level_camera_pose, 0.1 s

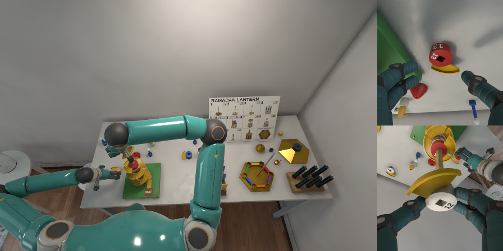R -276 694 383, -26 91 33, -78 0 -62, 36, tips 0 -27 145, 12 27 146, -12 26 147. L -445 1047 411, 12 91 41, -96 0 27, 61, tips 0 39 145, 12 -39 146, -12 -38 147. Base. Camera 1112, -1 82 57, 100 1 0
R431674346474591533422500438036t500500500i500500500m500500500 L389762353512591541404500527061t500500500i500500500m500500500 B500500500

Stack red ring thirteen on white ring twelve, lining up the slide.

R431675346475591532421500439021t500515495i500489497m500487497 L389764353513591540404500530053t500495500i500505500m500505500
